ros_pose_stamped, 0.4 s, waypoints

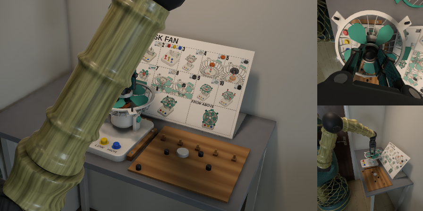R 639 -227 998, -1 0 -100, 91 -41 0, 36. Camera -397 -619 1543, 84 23 -49, 28 -96 4
pose: {position: {x: 0.6391, y: -0.2266, z: 0.9978}, orientation: {x: -0.841, y: -0.541, z: 0.003, w: 0.000}}
gripper: {position: 0.0356}

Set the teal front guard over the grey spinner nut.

pose: {position: {x: 0.6397, y: -0.2254, z: 1.0068}, orientation: {x: -0.841, y: -0.541, z: 0.003, w: 0.000}}
gripper: {position: 0.0409}
